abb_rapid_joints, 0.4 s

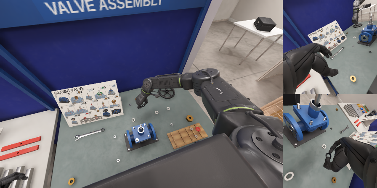R joints 68 35 -105 74 108 -51 -77, 485 -155 150, 4 -20 -98, -26 94 -20, 7, tips 15 24 91, 16 50 92, 6 38 53, -9 36 47, -19 36 42. L joints -54 36 51 106 107 -71 -52, 225 444 260, 0 -40 -92, -93 34 -14, 47, tips 13 -10 104, 20 -69 105, 5 -69 105, -8 -34 55, -18 -33 50. Torso joints 941. Base. Head -18 53. Camera 123 -22 803, 57 -19 -80, -31 -95 0
T_ROB_R: MoveAbsJ [68.2,34.6,-104.6,73.5,107.8,-51.1,-77.2], vmax, fine, tool0;
T_ROB_R: g_MoveTo 7.5;
T_ROB_R: Set_thumb [15.1,24.2,91.2];
T_ROB_R: Set_index [16.1,50.4,91.7];
T_ROB_R: Set_middle [5.6,38.1,52.8];
T_ROB_R: Set_ring [-8.8,36.4,46.9];
T_ROB_R: Set_little [-18.5,35.7,42.5];
T_ROB_L: MoveAbsJ [-53.6,35.7,50.8,106.3,107.1,-70.9,-51.5], vmax, fine, tool0;
T_ROB_L: g_MoveTo 46.5;
T_ROB_L: Set_thumb [12.6,-9.6,104.4];
T_ROB_L: Set_index [19.6,-68.9,105.4];
T_ROB_L: Set_middle [5.4,-68.6,105.5];
T_ROB_L: Set_ring [-8.0,-34.0,55.2];
T_ROB_L: Set_little [-18.2,-32.8,49.7];
Set_torso [941.5];
Set_base [0.0,0.0,0.0];
Set_head [-18.2,52.9];

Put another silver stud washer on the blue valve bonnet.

T_ROB_R: MoveAbsJ [73.3,22.5,-112.7,80.5,92.9,-46.5,-47.0], vmax, fine, tool0;
T_ROB_R: g_MoveTo 0.0;
T_ROB_R: Set_thumb [15.6,30.8,88.4];
T_ROB_R: Set_index [16.9,43.3,88.0];
T_ROB_R: Set_middle [5.6,37.6,53.2];
T_ROB_R: Set_ring [-9.0,35.8,46.7];
T_ROB_R: Set_little [-18.1,35.2,42.9];
T_ROB_L: MoveAbsJ [-53.6,35.6,50.9,106.3,107.1,-70.9,-51.6], vmax, fine, tool0;
T_ROB_L: g_MoveTo 46.3;
T_ROB_L: Set_thumb [12.5,-8.9,104.1];
T_ROB_L: Set_index [19.6,-68.7,105.4];
T_ROB_L: Set_middle [5.4,-68.4,105.5];
T_ROB_L: Set_ring [-8.0,-33.9,55.6];
T_ROB_L: Set_little [-17.4,-32.4,50.1];
Set_base [-0.1,-0.1,0.0];
